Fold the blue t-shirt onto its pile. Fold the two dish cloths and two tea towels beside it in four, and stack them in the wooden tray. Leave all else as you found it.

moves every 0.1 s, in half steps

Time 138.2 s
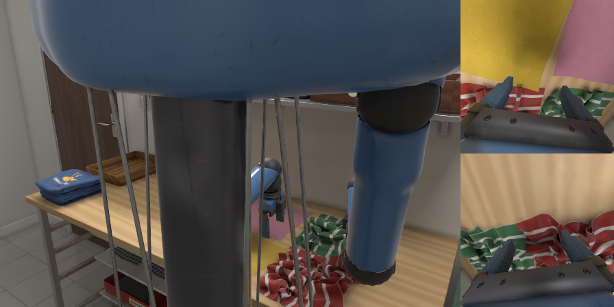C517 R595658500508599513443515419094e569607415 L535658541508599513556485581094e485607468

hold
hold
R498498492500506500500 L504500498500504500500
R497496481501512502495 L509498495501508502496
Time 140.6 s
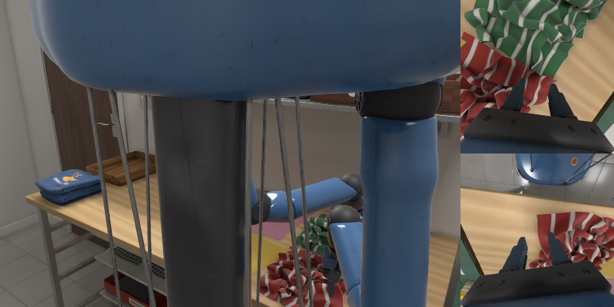C517 R571660455509599514406503533040e561608367 L594657510513596523596493474044e512599465

R490516494500522504500 L538510478504526503500
R491520496499520503500 L536514482504524503497
R492522497502520504500 L531518482503522505500
R493522499502520504495 L528516485505522504500
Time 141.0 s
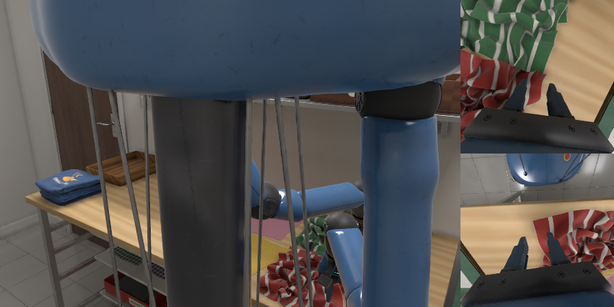C517 R569664454508599513411501546040e562608367 L601660506514596523591496459041e518596465

R493520499499516503500 L521516489505520504500
R496516500499514503500 L515514490502516504497
R498512501501510502500 L510512493501512502500
R498510501501506502500 L505508497501510502500
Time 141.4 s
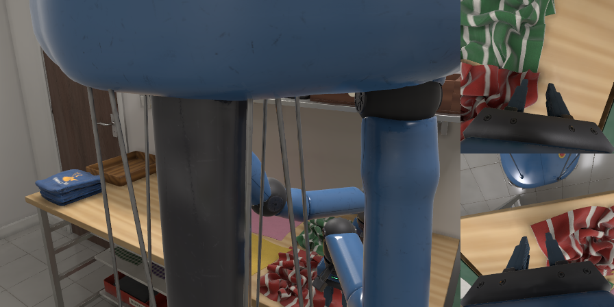C517 R568668454508599512417500556035e562608367 L605664504514596523585500447038e522593464

R497506499501504502500 L502504499
hold
hold
R500498500
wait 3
L502498499
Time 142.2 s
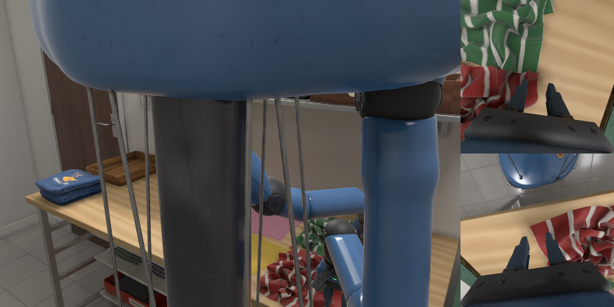C517 R568669454507599513418499557035e562608367 L605664504514596523584501445038e523593464

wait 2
L499500498
hold
R498502501 L498504501
R496506502499498498500 L498510501
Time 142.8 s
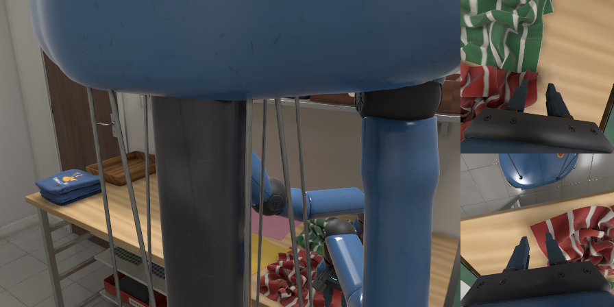C517 R568669454507599513418499557035e562608367 L605665504514596523584501446038e523593464

R494512505499494498497 L499516503
R492516506498492501500 L497524504
R492518506498492501500 L496528505
R492520506497490499500 L496530502
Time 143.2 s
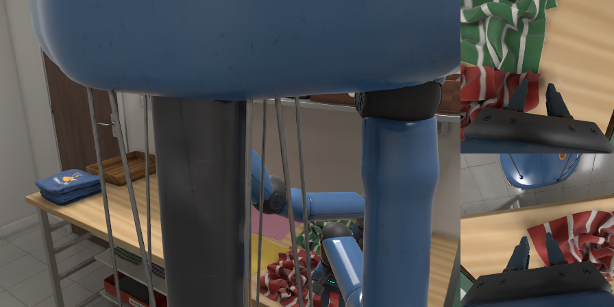C517 R566672456507599512415500553035e562609369 L605670504514596523584501446038e524592465

R493520504498492501500 L498530501
R498520501498496501500 L498528501
R500516500 L498520501
R500510500 L500514500
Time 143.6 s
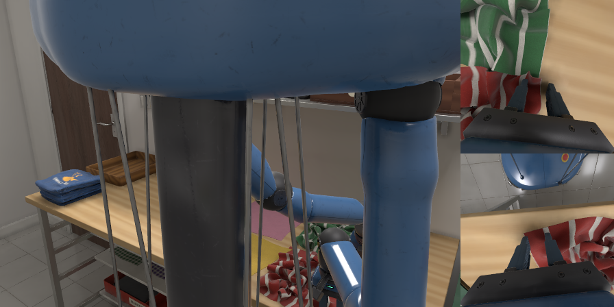C517 R565677456507599511413501549032e563609371 L604676505514596523584501445038e526590466

R500506500 L500510500
R499504498 L499506498
R499504498 L499506498
hold
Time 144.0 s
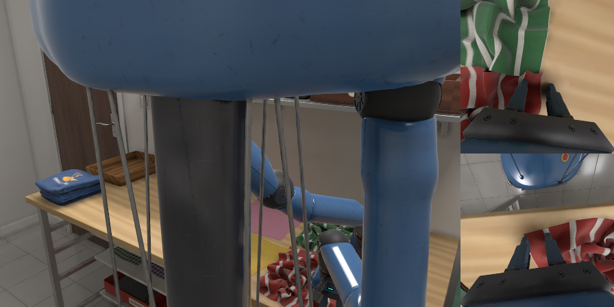C517 R565677456507599511413500549031e563609371 L605677505514596523584501446039e527589466

hold
R500502500500500500490 L499504498500500500490
R500504500500500500490
R500504500500500500490
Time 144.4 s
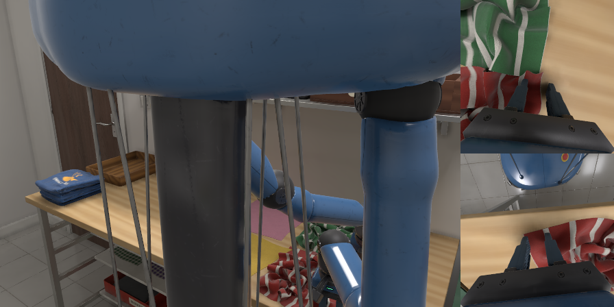C517 R565677456507599511413500549031e563609370 L605677504514596524584501446039e527589466

hold
L498506501
hold
hold
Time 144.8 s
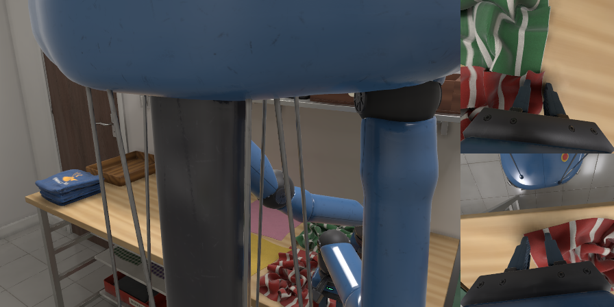C517 R565677456507599511413500549032e563609370 L604677504514596524584501446029e527589466

hold
hold
hold
R502504499500500500492 L500506500500500500490
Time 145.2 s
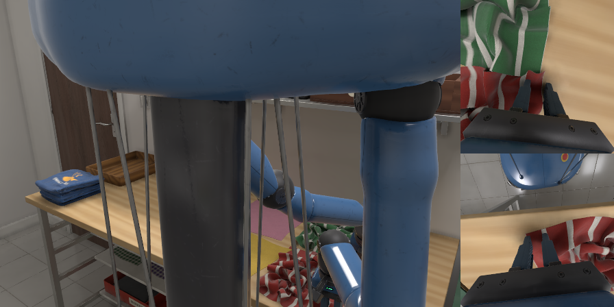C517 R565677456507599511413500549022e563609371 L604677504514596524584501446029e527589466

hold
hold
hold
hold
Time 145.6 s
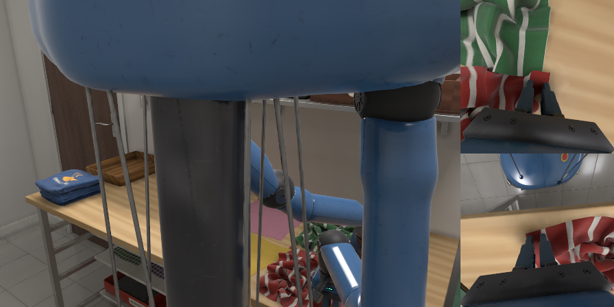C517 R565677456506599511413500549014e563609370 L604677504514596524584501446019e527589466

hold
R502504499500500500494 L498506501499500498490
hold
L497506499
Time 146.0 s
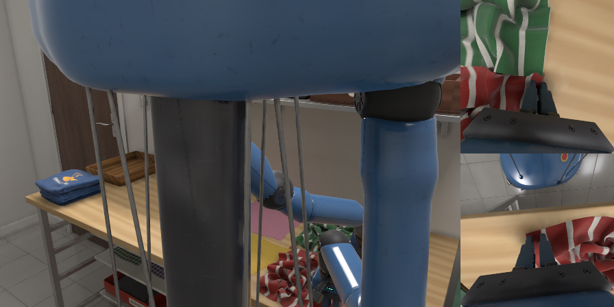C517 R565677456506599511413500549014e563609370 L605677505515596523584500446009e526589466

hold
hold
hold
R502504499499500498495 L497506499499500503495
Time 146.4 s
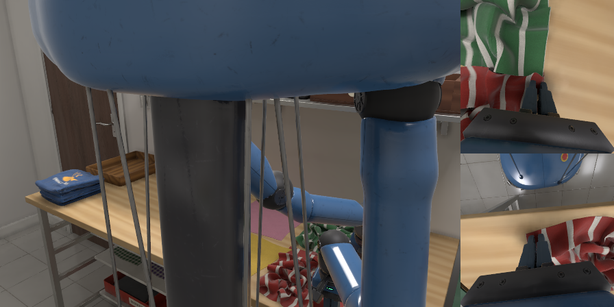C517 R565677456507599511413500549000e563609370 L605677504515596523584500446009e526589466

L497506499499500503495
L498506501500500500495
hold
L497506499
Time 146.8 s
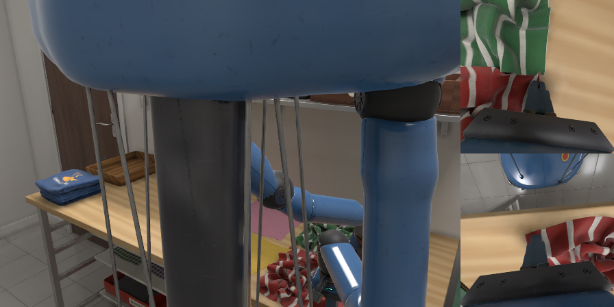C517 R565677456507599511413501549000e563609370 L605677505515596524584500446002e527589466

hold
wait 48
R500496500500498500506
R500490500500496500507
R498488501
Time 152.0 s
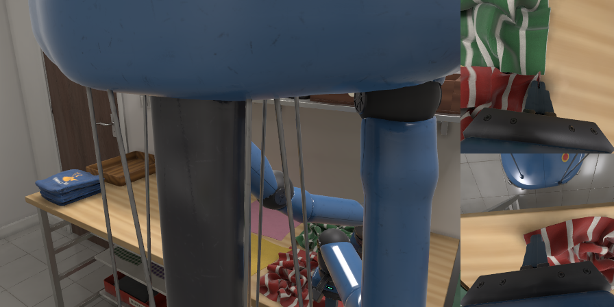C517 R565676456507599511412501548000e563609370 L605677505515596524584500446002e527589466

R497490499500496500519
R496494500497494499500
R493498504497492499515
R489498505500490500500
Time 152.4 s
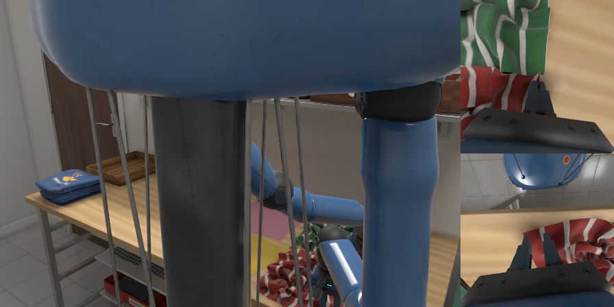C517 R564675456507599511410501544033e563609371 L605677505515596524584500446002e527589466

R488498504500490500515
R492500502497490499500
R495500503497492499500
R496502505
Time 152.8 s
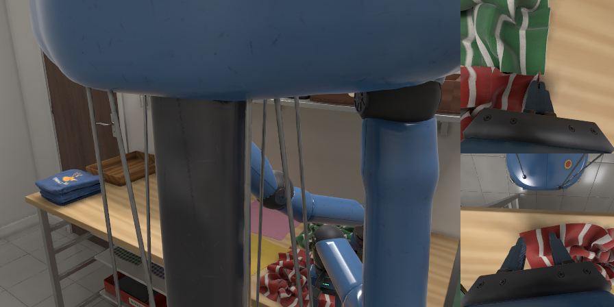C517 R562675457506599510407502538048e564609372 L605677505515596524584500446002e527589466

R497504504500498500500
R500504500
R500506500
R500508500
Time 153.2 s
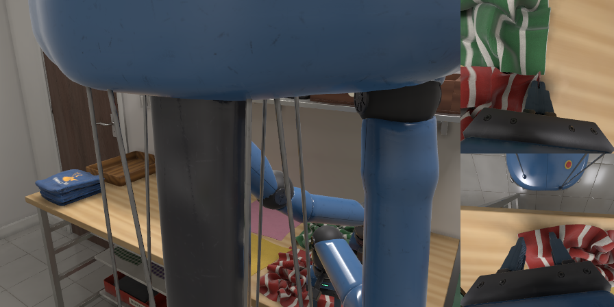C517 R562676457506599510407502537048e564609372 L605677505515596524584500446002e527589466

R501508502
R501508502
R500508500
R500506500
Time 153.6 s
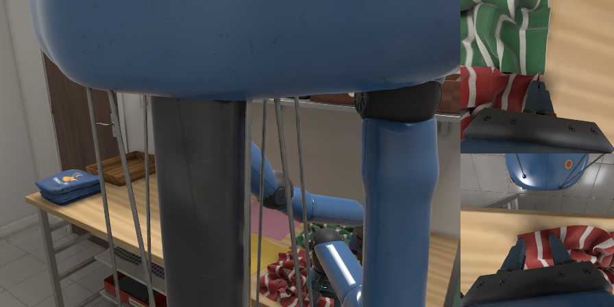C517 R562677457506599510407502537048e564609372 L605677505515596524584500446002e527589466

hold
hold
R500506500500500500495
hold
R500504500499500498494
